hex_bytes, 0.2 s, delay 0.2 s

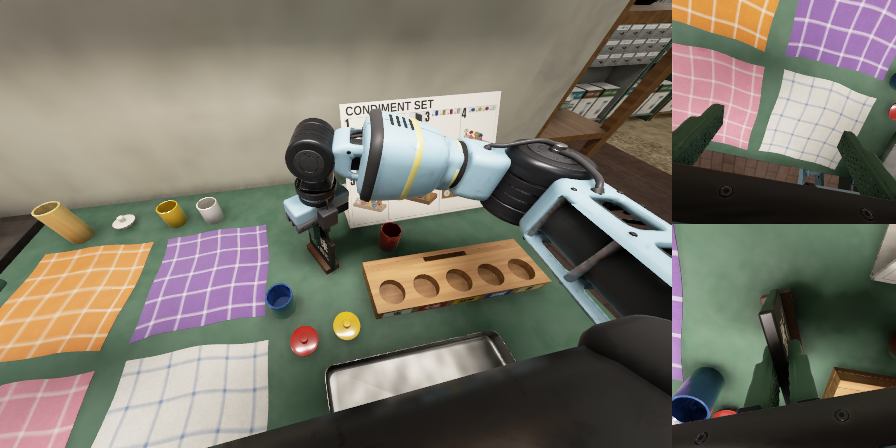R -33 381 303, 1 100 1, 82 -1 57, 10. L -371 183 77, 0 100 -1, 98 0 21, 110. Base. Head -12 48. Camera 463, 0 74 67, 100 0 0

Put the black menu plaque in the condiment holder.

80380278F800800800F00800800800800800800000800800800800800
